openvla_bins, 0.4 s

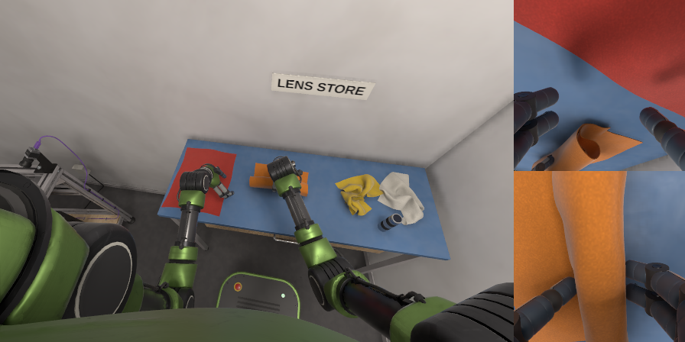R 90 49 931, 0 50 86, -15 85 -50, 39, tips 0 -27 145, 12 28 147, -12 29 147. L -128 57 915, 41 34 84, -33 -81 49, 72, tips 0 45 146, 12 -44 147, -12 -44 146. Base. Camera 1710, 0 -51 -86

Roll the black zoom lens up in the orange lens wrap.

130 119 136 101 124 130 48 128 128 128 128 128 128 128 128 128 128 128 128 128 128 128 145 128 128 128 128 128 128 128 128 128 128 128 128
